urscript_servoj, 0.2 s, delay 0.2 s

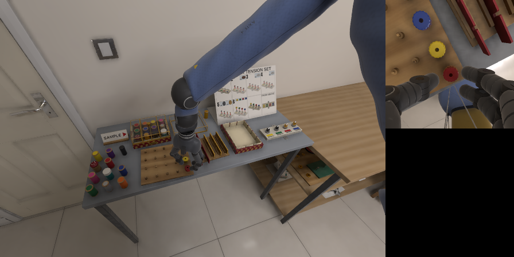R joints 120 7 -126 125 -47 7 -56, 539 59 63, 0 2 -100, -22 -97 -2, 31, tips 0 -27 177, 15 26 178, -15 26 178. Torso joints 655. Base. Head 4 43. Camera 139 4 655, 72 5 -69, 7 -100 0
servoj([2.0880, 0.1203, -2.2005, 2.1838, -0.8273, 0.1265, -0.9688])
rq_move(203)
set_thumb([0.000, -0.027, 0.177])
set_index([0.015, 0.026, 0.178])
set_middle([-0.015, 0.026, 0.178])
set_torso([0.655])
set_base([0.000, 0.000, 0.0000])
set_head([0.0735, 0.7551])

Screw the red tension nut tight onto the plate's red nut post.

servoj([2.0811, 0.1186, -2.2039, 2.1818, -0.8267, 0.1189, -0.9706])
rq_move(202)
set_base([0.000, 0.000, 0.0001])
set_head([0.0723, 0.7545])
